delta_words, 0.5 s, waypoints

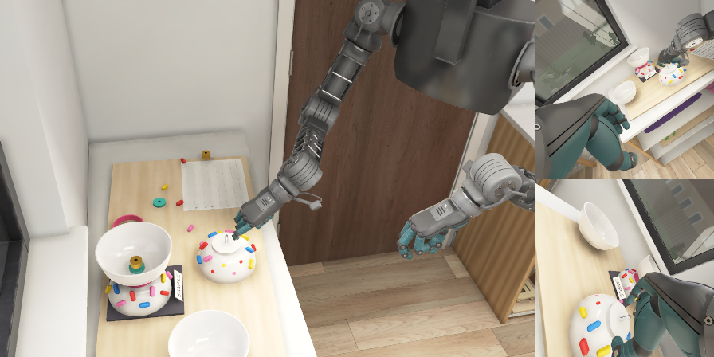R -7 1051 1073, -34 92 22, -72 -10 -68, 39, tips 15 10 115, 15 84 117, 7 43 74, -10 40 66. L 360 870 852, 0 100 0, 98 0 20, 40, tips 15 -19 125, 23 -74 125, 6 -74 125, -10 -40 66. Base. Camera 1183, 3 63 78, 100 -4 0

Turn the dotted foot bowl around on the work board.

R left 25 up 15 away 2 tipnear 10 cw 30 tipright 5 close 1t500500500i500500500m500500500r500500500 L right 0 close 1t500500499i500500500m500500500r500500500
